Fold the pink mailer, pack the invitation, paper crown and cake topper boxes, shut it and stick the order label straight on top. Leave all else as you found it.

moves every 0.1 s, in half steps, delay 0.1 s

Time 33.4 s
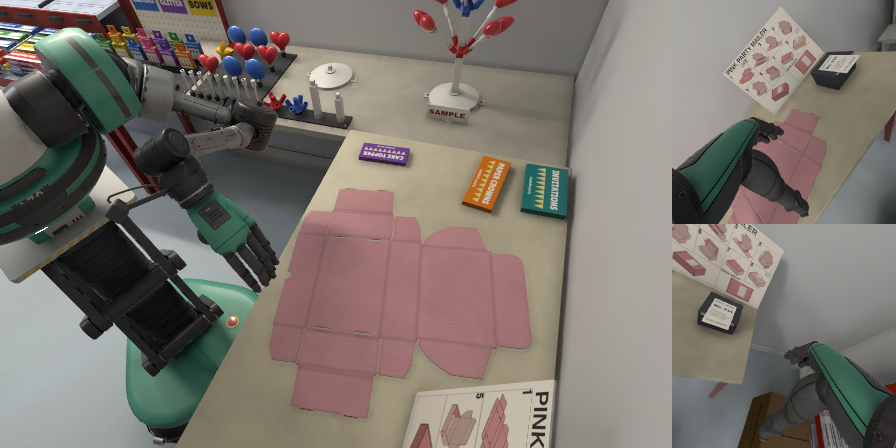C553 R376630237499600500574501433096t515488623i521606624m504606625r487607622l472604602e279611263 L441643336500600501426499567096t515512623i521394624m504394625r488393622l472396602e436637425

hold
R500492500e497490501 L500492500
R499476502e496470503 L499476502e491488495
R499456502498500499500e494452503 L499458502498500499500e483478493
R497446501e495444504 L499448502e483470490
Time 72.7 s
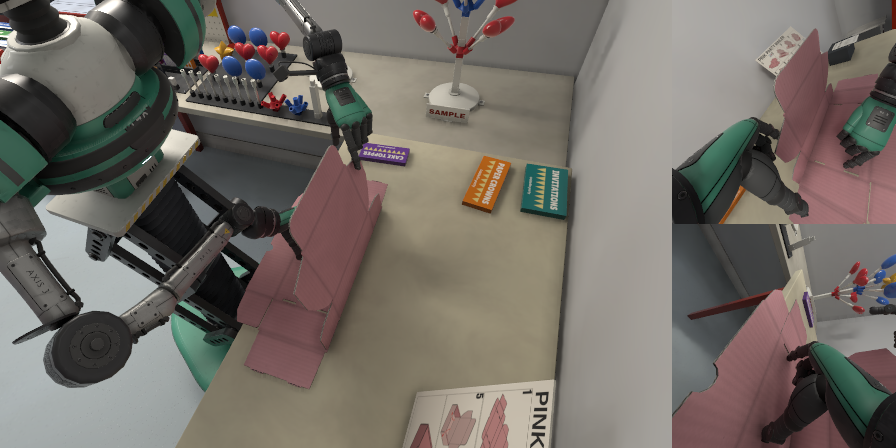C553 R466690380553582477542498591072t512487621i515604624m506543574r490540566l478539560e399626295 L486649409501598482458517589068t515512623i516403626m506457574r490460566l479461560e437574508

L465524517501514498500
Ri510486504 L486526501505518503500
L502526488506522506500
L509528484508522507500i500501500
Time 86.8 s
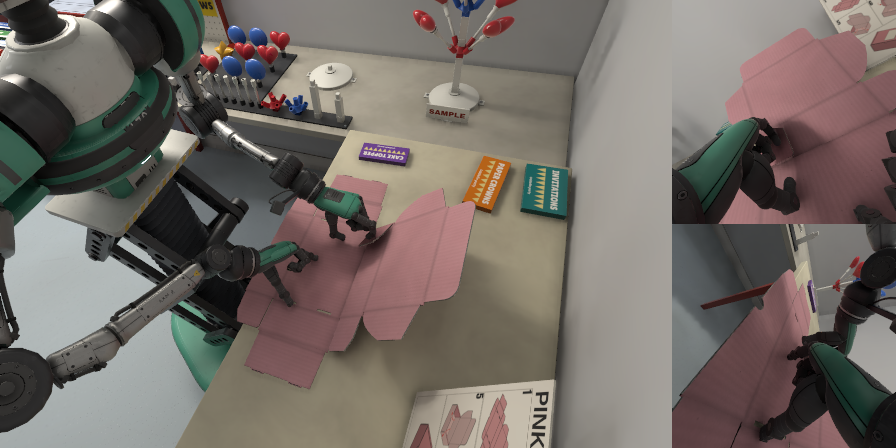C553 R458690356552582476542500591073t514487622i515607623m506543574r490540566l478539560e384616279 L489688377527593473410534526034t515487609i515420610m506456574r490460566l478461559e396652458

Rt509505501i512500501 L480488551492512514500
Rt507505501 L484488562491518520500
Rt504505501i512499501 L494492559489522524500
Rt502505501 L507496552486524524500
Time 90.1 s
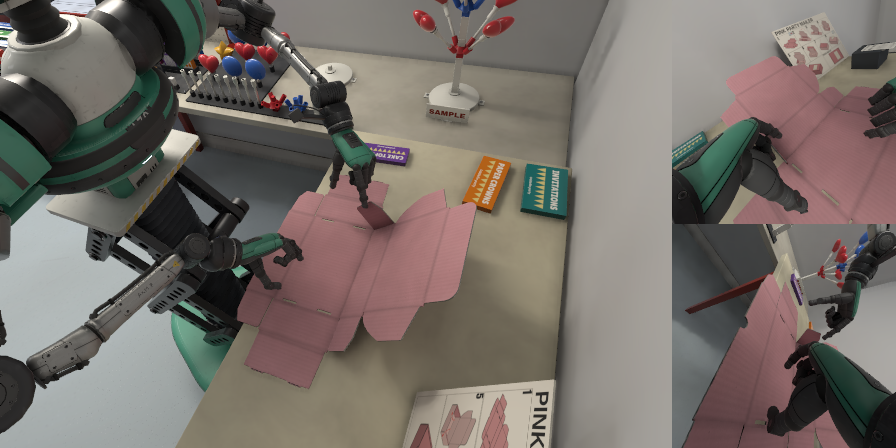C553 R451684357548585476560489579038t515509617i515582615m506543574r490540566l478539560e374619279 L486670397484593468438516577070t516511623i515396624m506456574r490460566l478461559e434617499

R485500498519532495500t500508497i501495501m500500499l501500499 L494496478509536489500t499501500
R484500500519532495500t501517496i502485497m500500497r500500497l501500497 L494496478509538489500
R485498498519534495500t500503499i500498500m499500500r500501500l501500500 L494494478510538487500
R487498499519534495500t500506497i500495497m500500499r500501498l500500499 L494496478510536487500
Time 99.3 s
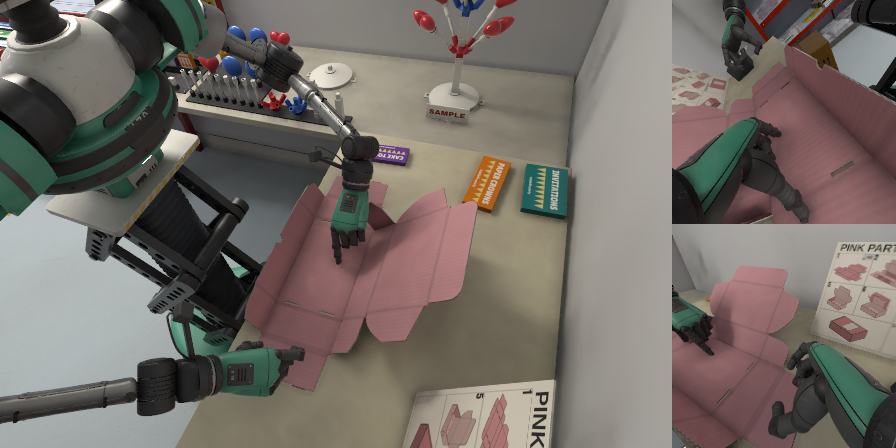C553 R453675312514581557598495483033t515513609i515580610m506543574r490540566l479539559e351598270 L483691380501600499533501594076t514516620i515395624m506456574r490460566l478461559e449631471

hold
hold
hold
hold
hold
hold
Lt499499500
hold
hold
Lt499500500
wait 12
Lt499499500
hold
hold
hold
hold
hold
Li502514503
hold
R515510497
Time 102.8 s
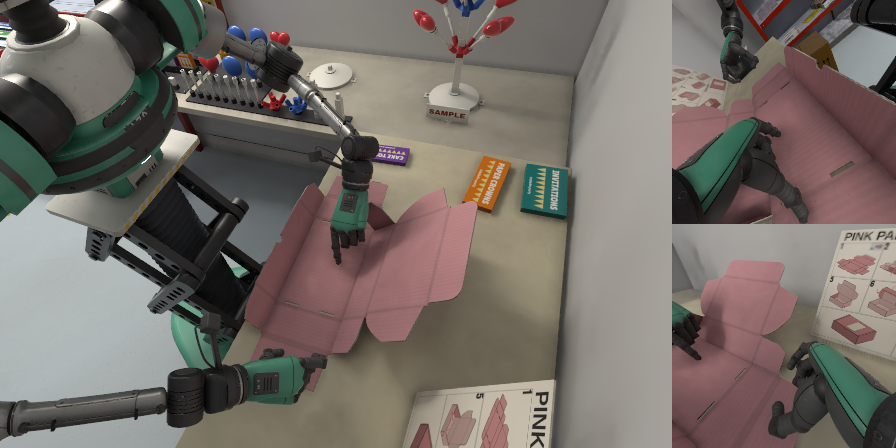C553 R467683309513580558599495485033t515513609i515580610m506543574r490540566l479539559e361611273 L483691380501600499534501594075t514516620i515395624m506456574r490460566l478461559e449631471

R582548498
R561536518500500500500
R540526539
R512518548
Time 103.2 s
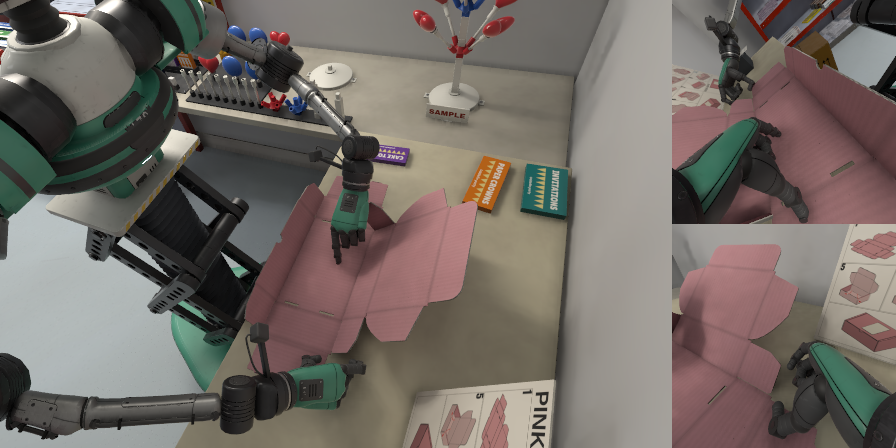C553 R480690313512580558599496485033t515513609i515580610m506543574r490540566l479539559e373621279 L483691380501600499534501594075t514516620i515395624m506456574r490460566l478461559e449631471

R472510537
R445500524494500499500e463468477
R445486524489502499500e460460473 Lt500500501
R459470536487502495500e460478485
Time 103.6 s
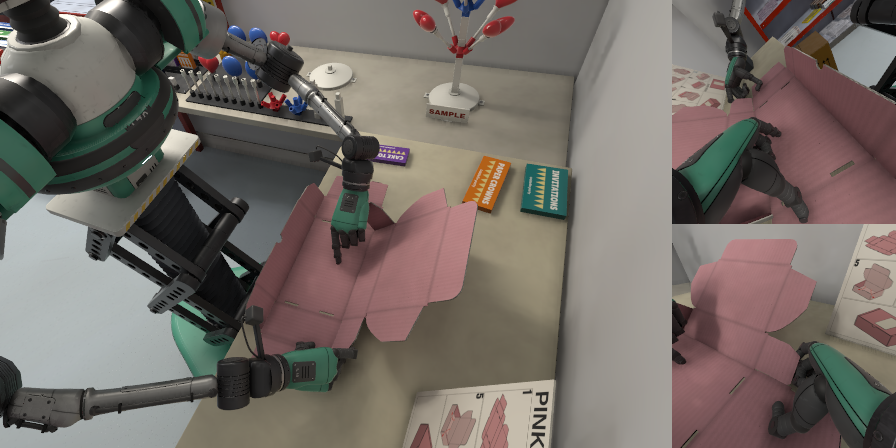C553 R472690319514583555599494485033t515513609i515580610m506543574r490540566l479539559e368616276 L483691380501600499534501594075t515516620i515395624m506456574r490460566l478461559e449631471

R474470554484502496500e456518509 Li503514503
R488470567481502494500 Lt500499500
R502476565476510493500 Lt500499500
R512484557473518492500
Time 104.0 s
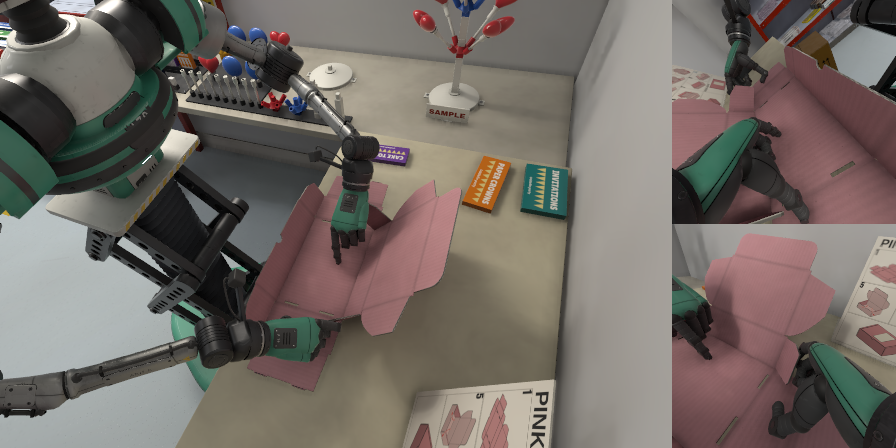C553 R468684330518588543598488484033t515513609i515580610m506543574r490540566l479539559e360623280 L483691380501600499534501594076t515517620i515395623m506456574r490460566l478461559e449631471

R519492548473524492500
R523496545473524492500
R530504544474524490500
R538512547472524489500 Li504514504
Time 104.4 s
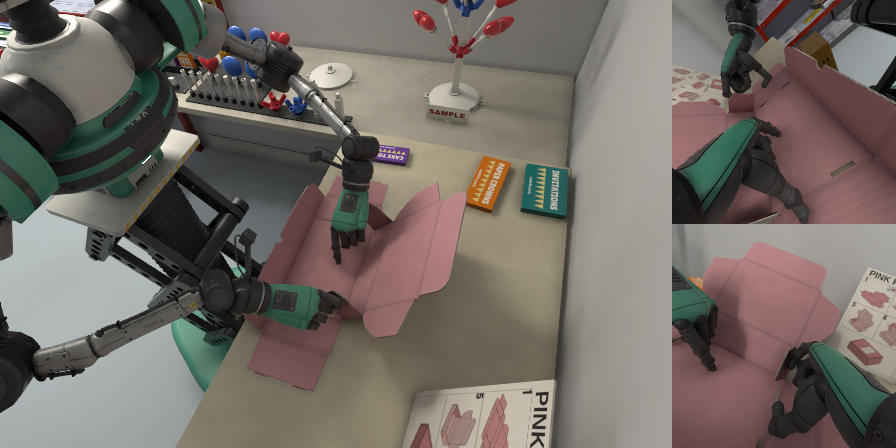C553 R472683339530593523593477472033t515513609i515580610m506543574r490540566l479539559e360638295 L483691380501600499534501594076t515517620i515395623m506456574r490460566l478461559e449631471

R547528543475522491500i500501501
R555536538479518493500
R543532522484512496500
hold
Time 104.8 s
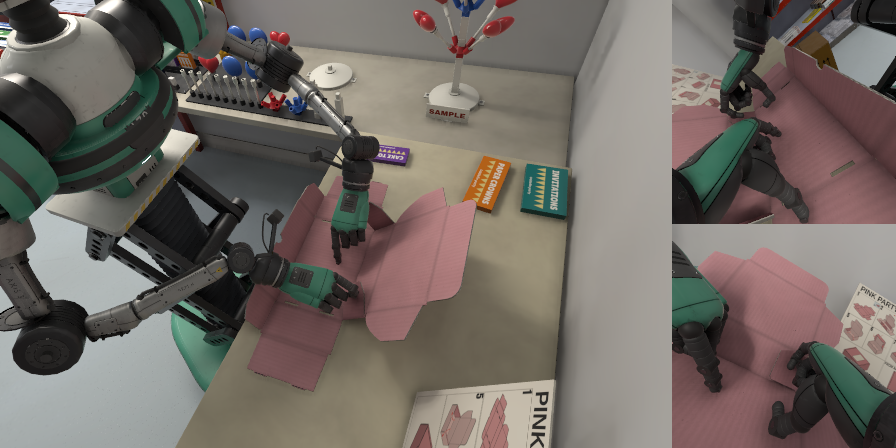C553 R482688346538593505587467464033t515513609i515580611m506543574r490540566l479539559e367648311 L483691380501600499534501594076t515516620i516395624m506456574r490460566l478461559e449631471

R487492490503496502500 Li503514504
R462474478513490505500
R452470466520484509500e461456418
R456478459524480511500i500500499e467442408
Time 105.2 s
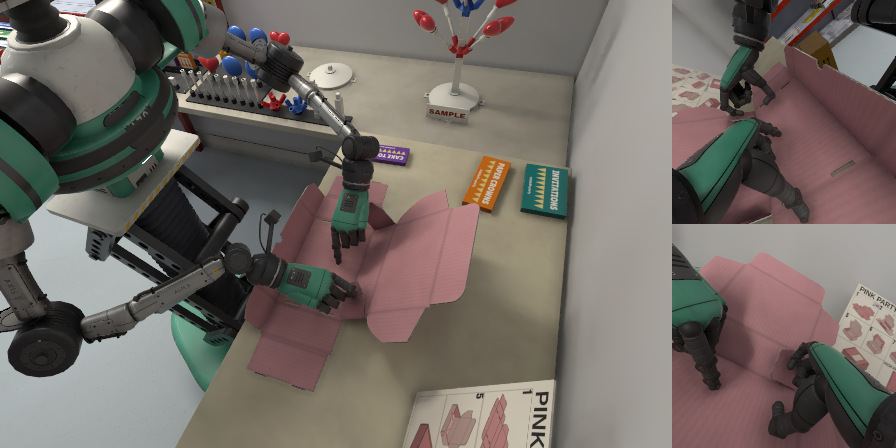C553 R476685343534593513590471467033t515513609i515581611m506543574r490540566l479539559e362644303 L483691380501600499534501594076t515516620i516395624m506456574r490460566l478461559e449631471

R468488455524476511500
R477498455526474510500
R485504457526474510500
R491506456526476510500
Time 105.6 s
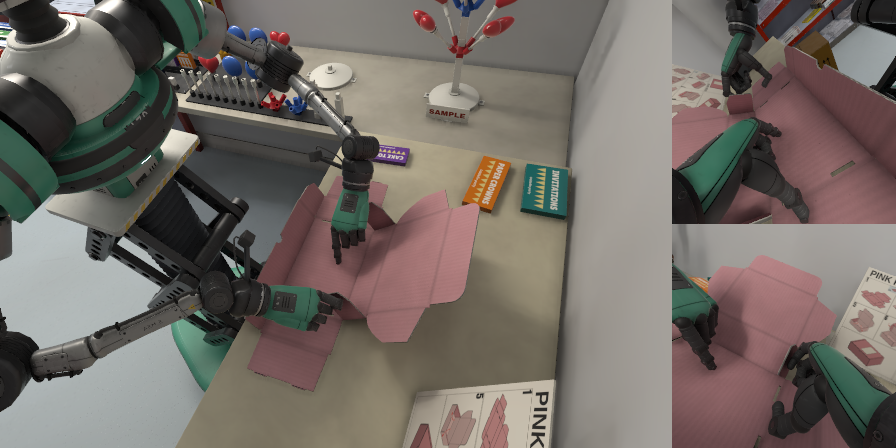C553 R469684335524591534596483479033t515513609i515580610m506543574r490540566l479539559e359630287 L483691380501600499534501594076t515516620i516395624m506456574r490460566l478461559e449631471

R487478454519484506500
R481444452 Lt499499500
R466434467503494495500 Li502514503
R452448484501488489500
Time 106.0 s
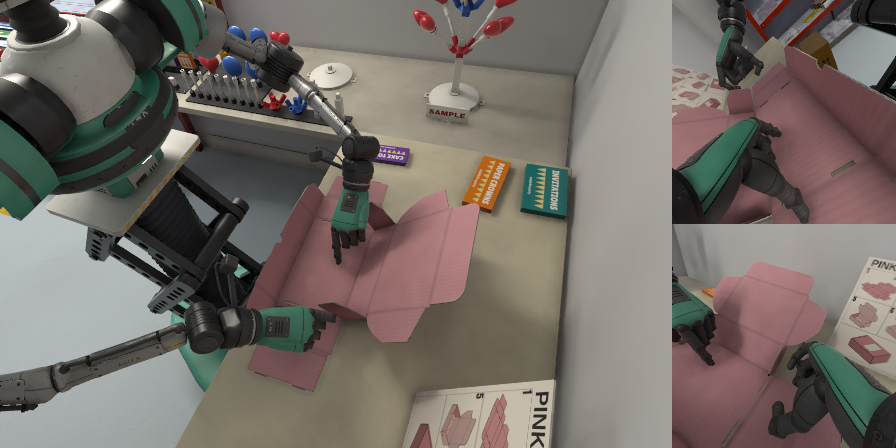C553 R465675326520588543598486485033t515513609i515581610m506543574r490540566l479539559e356616276 L483691380501600499534501594076t515516620i516395624m506456574r490460566l478461559e449631471

R435474502503482483500
R424490517503478479500
R416500526504476477500
R415502528504474477500
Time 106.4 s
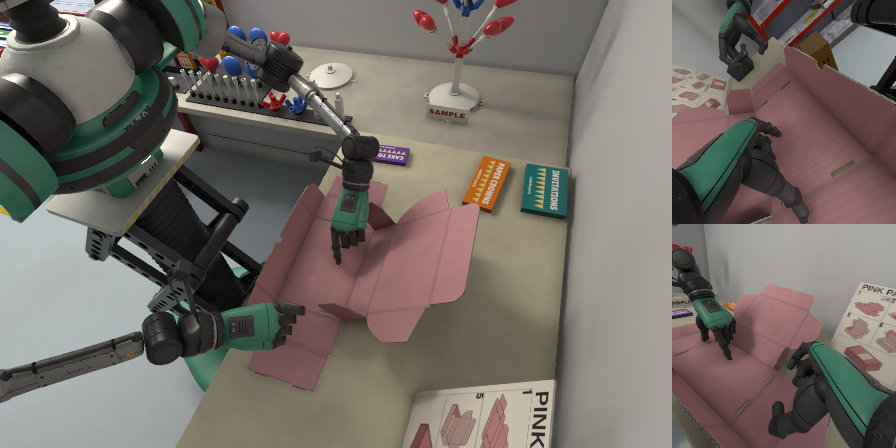C553 R450671328526584547596472498033t515513609i515581610m506543574r490540566l479539559e345603273 L483691380501600499534501594076t514516620i515395624m506456574r490460566l478461559e449631471

R414504530504472477500
R417502529504474477500
R443500520503482483500
R475500509502492492500
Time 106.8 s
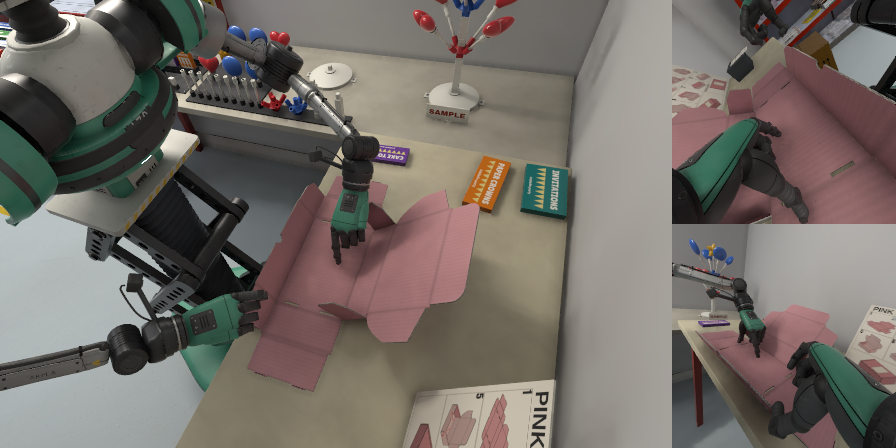C553 R435671334530579554590458512033t515513609i515581610m506543574r490540566l479539559e338596273 L483691380501600499534501594076t514516620i515395623m506456574r490460566l478461559e449631471

hold
Li503514504
R503502499
hold
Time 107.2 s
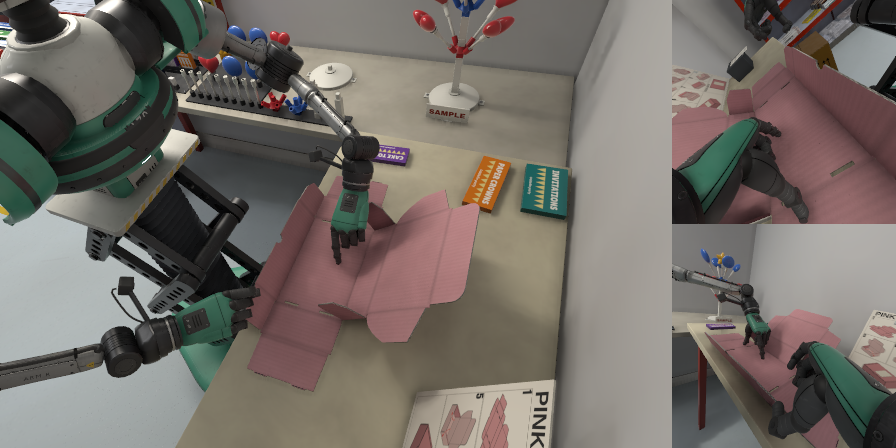C553 R434671334530578554589457513033t515513609i515581610m506543574r490540566l479539559e338596273 L483691380501600499534501594075t514516620i515395624m506456574r490460566l478461559e449631471

hold
hold
Lt500500501
hold
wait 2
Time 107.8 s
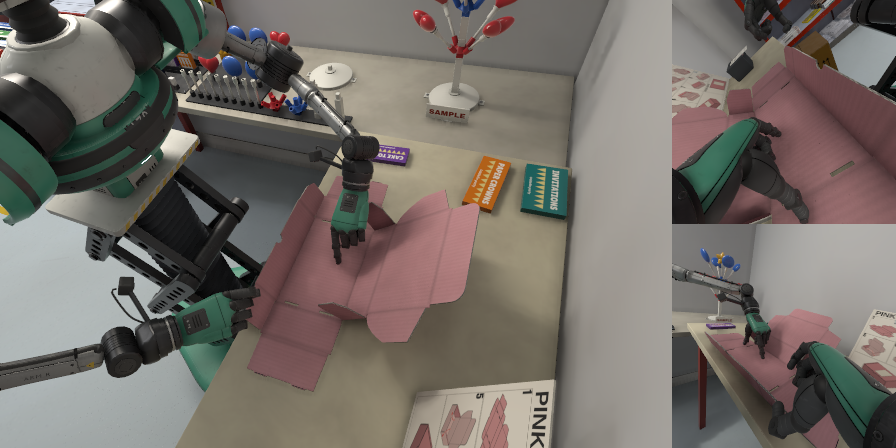C553 R434671334530578554589457513033t515513609i515581610m506543574r490540566l479539559e338596273 L483691380501600499534501594076t514517620i515395624m506456574r490460566l478461559e449631471

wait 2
R510534503
R516566509
R520574514
R522558510 Lt501499500
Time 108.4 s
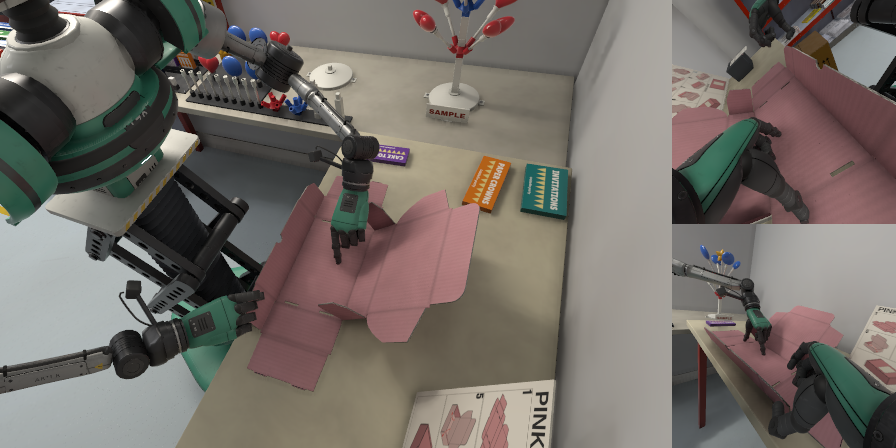C553 R436679336530578555589457513033t515513609i515581610m506543574r490540566l479539559e340606276 L483691380501600499534501594076t514517620i515395624m506456574r490460566l478461559e449631471

R534532496497494496500
R547508483496488491500 Li503514503
R547488483496478486500
R538482494495472484500
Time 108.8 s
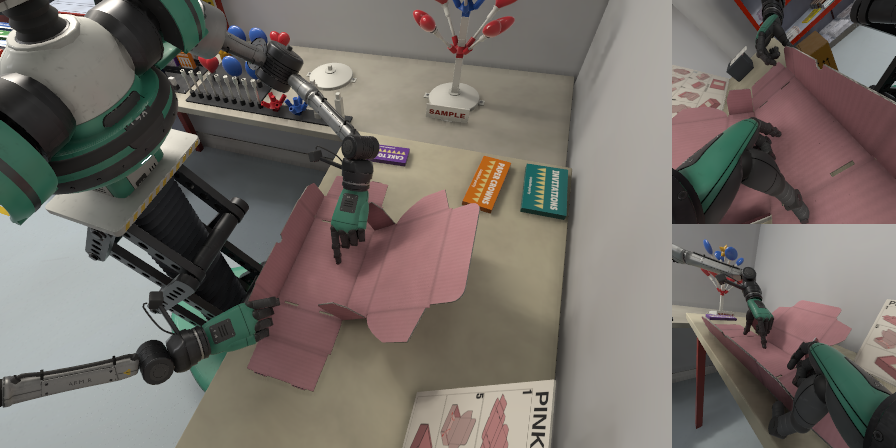C553 R443684335530578555586453519033t515513609i515581610m506543574r490540566l479539559e348610275 L483691380501600499534501594076t515517620i515395624m506456574r490460566l478461559e449631471

R532478504493470480500 Li503514504
R529478509494470478500
R528480516495468476500
R528480520495468476500 Lt500499500
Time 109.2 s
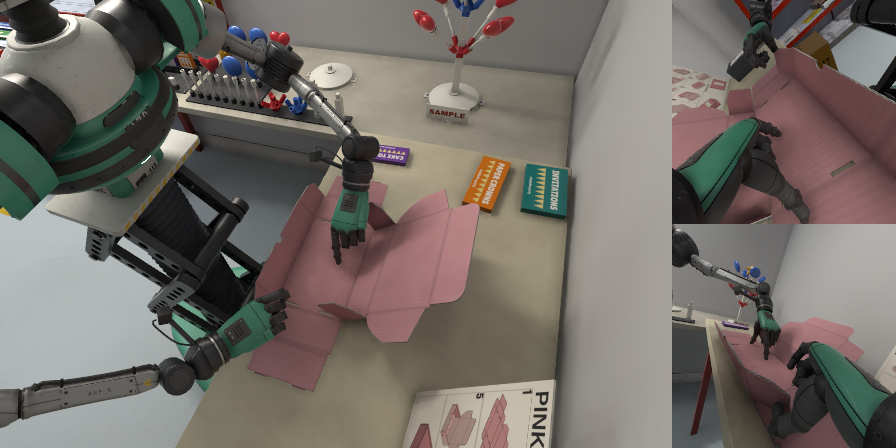C553 R448680336529576559573443538034t515513609i515581610m506543574r490540566l479539559e355612274 L483691380501600499534501594076t515517620i515395624m506456574r490460566l478461559e449631471

R526482524494468478500
R524484527494470478500
R521486532495470476500 Lt499500500
R520490539495470476500t500501500
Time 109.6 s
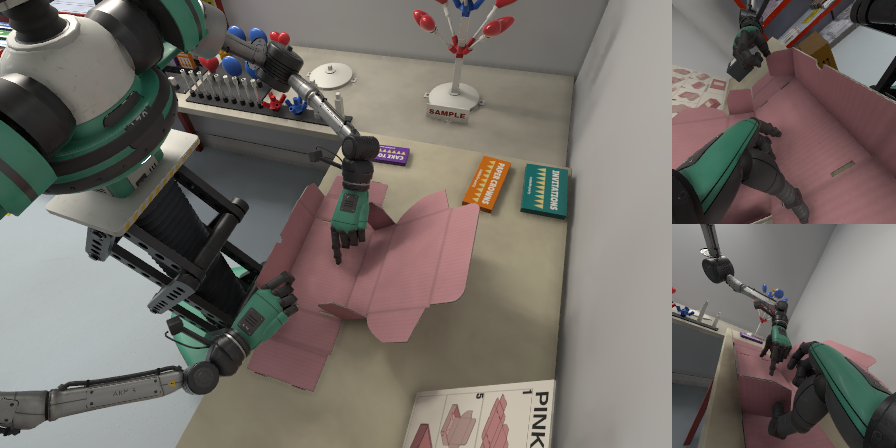C553 R453677341528573562553434554034t515513609i515581610m506543574r490540566l479539559e363615276 L483691380501600499534501594076t515516620i515395624m506456574r490460566l478461559e449631471

R521494553496468479500
R521498569494468483500
R509506578493474487500
R495514578496482491500
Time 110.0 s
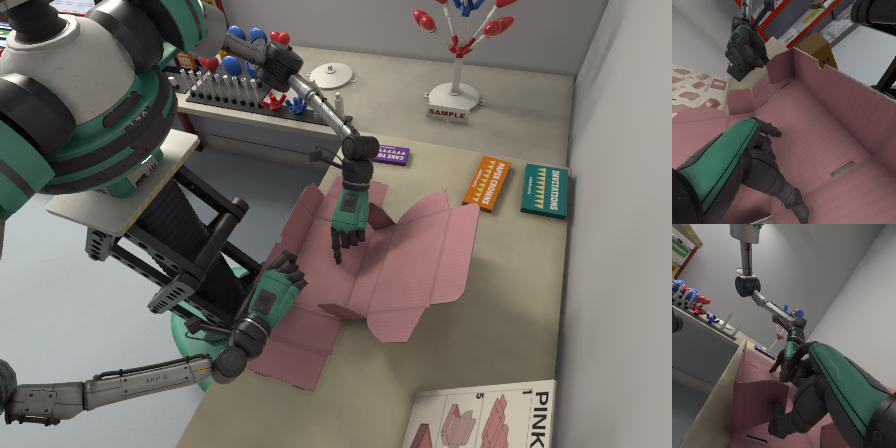C553 R456675353524572565529430566033t515514609i515581610m506543574r490540566l479539559e373620279 L483691380501600499534501594076t515517620i515395624m506456574r490460566l478461559e449631471

R476524571498490495500
R466528561
R475520536
R492506509
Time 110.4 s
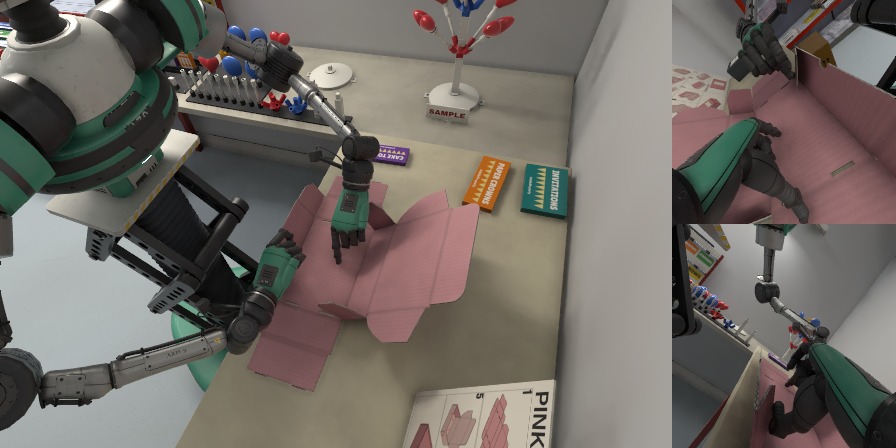C553 R451680366523572566523430568033t515514609i515581610m506543574r490540566l479539559e373624282 L483691380501600499534501594076t515517620i515395624m506456574r490460566l478461559e449631471

R516490484
R530482464t501499500
R533478450501502503500
R525482443501504503500
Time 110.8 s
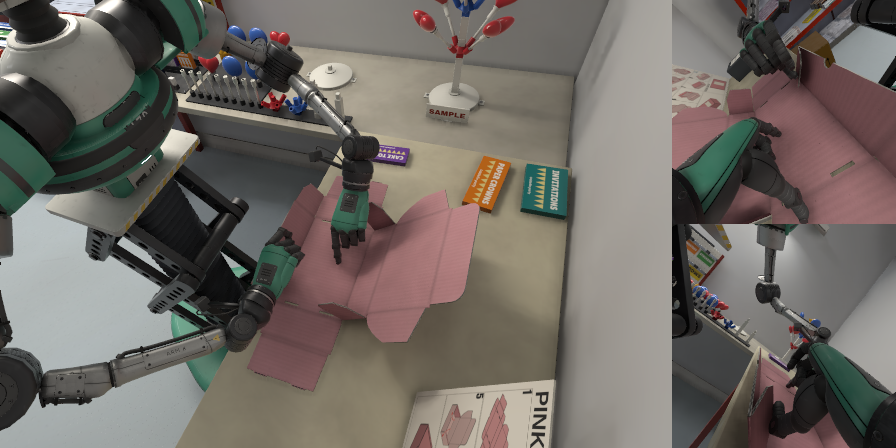C553 R454678362523572566523430568033t515514609i515581610m506543574r490540566l479539559e374622281 L483691380501600499534501594076t514516620i515395624m506456574r490460566l478461559e449631471

R514486439503512506500
R504492436503520511500 Lt500500501
R494498437506524515500
R487504438504522514500
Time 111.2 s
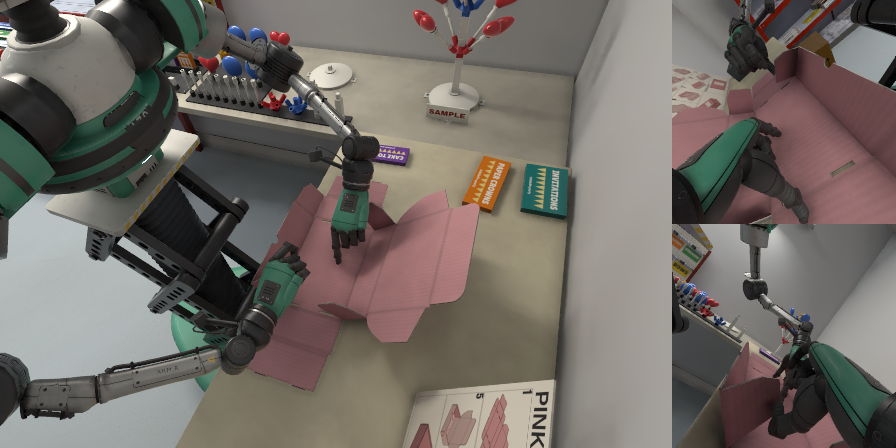C553 R456675350525572564533431564034t515513609i515581610m506543574r490540566l479539559e369618277 L483691380501600499534501594076t514517620i515395624m506456574r490460566l478461559e449631471

R489506434492510509500
R496506429477496508500
R503506426468486507500 Lt501499500
R503508426467484506500
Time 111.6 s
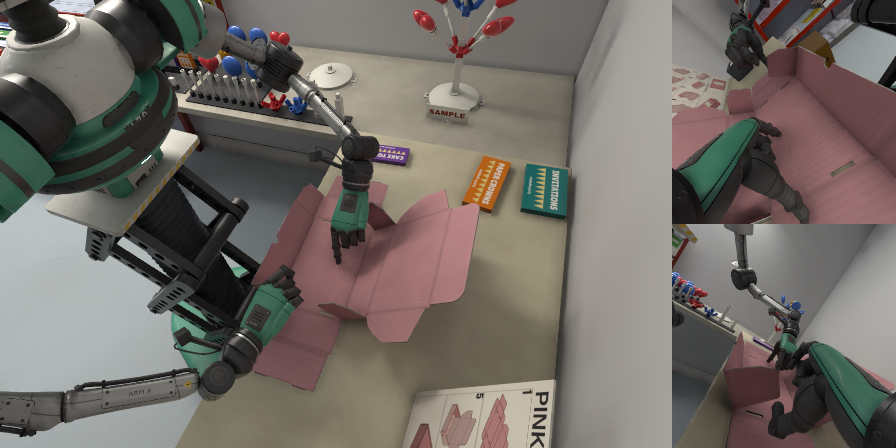C553 R454676336523579557540439568034t515513609i515581610m506543574r490540566l479539559e367611274 L483691380501600499534501594077t514517620i515395624m506456574r490460566l478461559e449631471

R501508425467484506500
R500510427467484506500 Lt500499500
R501514434467486506500
R498520442467488509500
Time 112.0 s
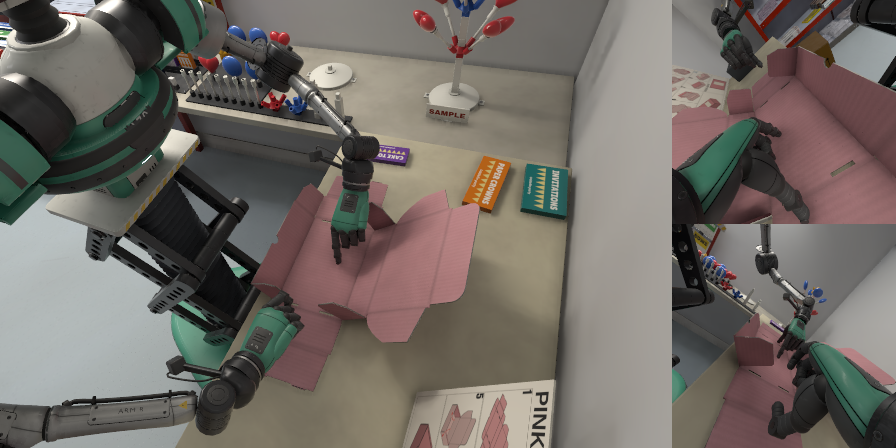C553 R453679320514591539534458584034t515513609i515581610m506543574r490540566l479539559e369606272 L483691380501600499534501594076t515517620i515395624m506456574r490460566l478461559e449631471

R497526452466492511500
R495532460465496513500
R493538468465500513500
R494536474468500512500
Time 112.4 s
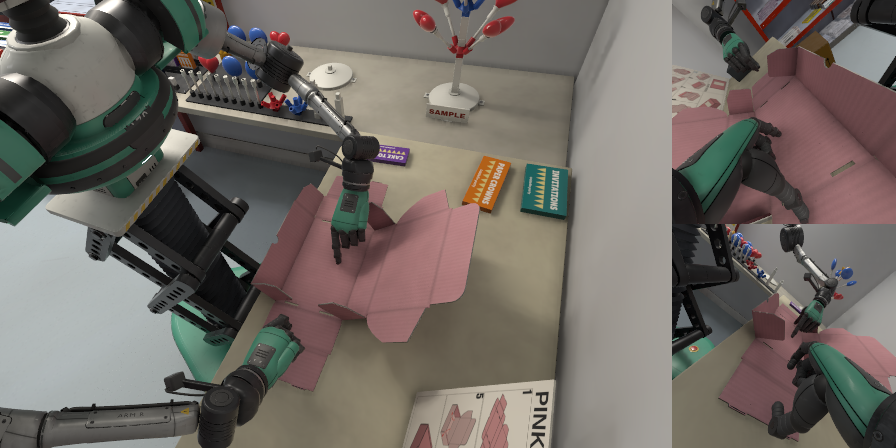C553 R452685310506598517532481593034t515513609i515581610m506543574r490540566l479539559e372603271 L483691380501600499534501594076t515517620i515395624m506456574r490460566l478461559e449631471

R497524485477500508500
Li502514503
R501502498
hold
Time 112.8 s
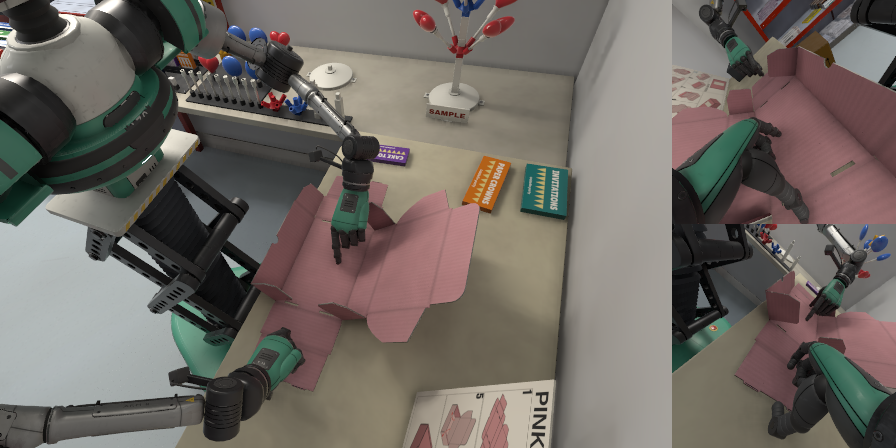C553 R451689307502600504532495595034t515513609i515581610m506543574r490540566l479539559e373603271 L483691380501600499534501594076t515517620i515395624m506456574r490460566l478461559e449631471

hold
hold
hold
hold
hold
hold
hold
hold
hold
hold
hold
Li503514504
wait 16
R502504501
R502514501
